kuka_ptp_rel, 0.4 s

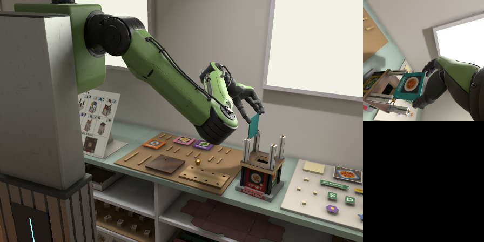R joints -2 51 122 -91 18, 434 -475 288, -10 -64 -76, 97 -25 8, 80, tips 15 -1 124, 24 96 125, 6 91 125, -10 41 59. Torso joints 781. Base. Camera -708 -660 685, 87 35 -35, 38 -92 1

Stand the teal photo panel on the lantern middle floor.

PTP_REL {A1 -1.40, A2 -1.02, A3 -1.88, A4 2.81, A5 2.00}
GRIP(64.9)
